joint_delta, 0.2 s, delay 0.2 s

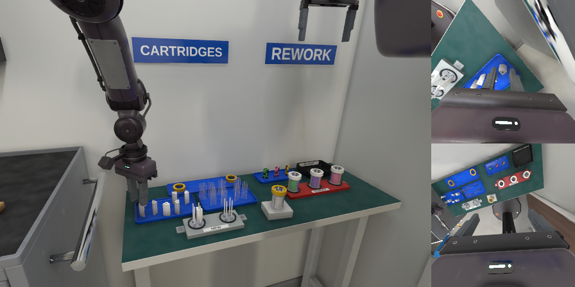R joints 153 -5 -137 100 -25 54 -160, 444 30 496, 0 0 -100, 0 -100 0, 110. L joints 42 71 -84 70 -48 -1 53, 365 531 65, 0 0 -100, 57 82 0, 28. Torso joints 923. Base. Camera -216 367 439, 94 -8 -34, -8 -100 2

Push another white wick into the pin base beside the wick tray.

R501500500499500503500500 L499498499499503498501500 T499 B500500500
